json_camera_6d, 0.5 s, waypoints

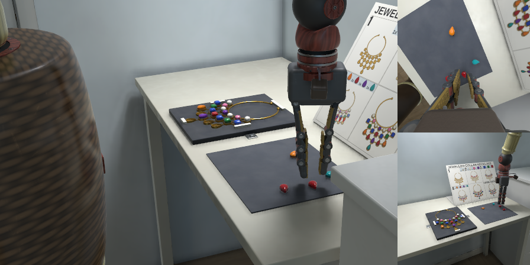R 203 54 898, 6 91 40, 99 0 -13, 21. Camera 1246, -6 -92 -39
{"arm": {"position": [0.203, 0.054, 0.898], "rotation": [0.118, -0.404, 0.907, 0.991, -0.004, -0.130], "gripper": 0.021}}

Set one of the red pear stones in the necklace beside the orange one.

{"arm": {"position": [0.206, 0.076, 0.909], "rotation": [0.112, -0.399, 0.910, 0.992, -0.015, -0.128], "gripper": 0.021}}
